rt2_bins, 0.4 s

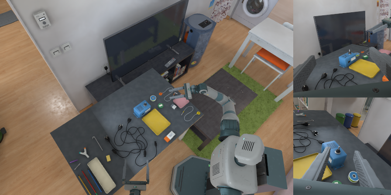R 503 -494 1010, 90 22 -37, 28 -96 10, 56. L 630 118 1073, 22 -97 -7, -97 -22 3, 128. Camera 549 361 2287, 10 -51 -85, -97 -24 4

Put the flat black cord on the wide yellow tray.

0 172 146 109 143 159 94 144 128 128 128 128 128 128 0
